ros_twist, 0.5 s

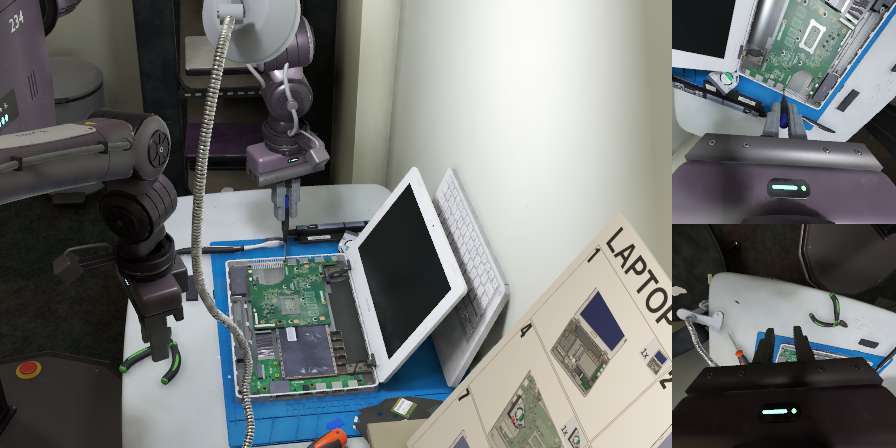R 365 -161 150, 0 0 -100, -64 77 0, 26. L 439 197 118, 0 0 -100, -75 -66 0, 11. Base. Camera 718 -893 916, -14 79 -59, 98 21 4

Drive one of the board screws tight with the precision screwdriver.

right_twist: {linear: {x: 0.000, y: 0.000, z: 0.000}, angular: {x: 0.00, y: 0.00, z: 0.00}}
right_gripper: {position: 0.026}
left_twist: {linear: {x: -0.001, y: -0.001, z: 0.000}, angular: {x: 0.00, y: -0.01, z: -2.22}}
left_gripper: {position: 0.000}
cmd_vel: {linear: {x: 0.000, y: 0.000}, angular: {z: 0.000}}
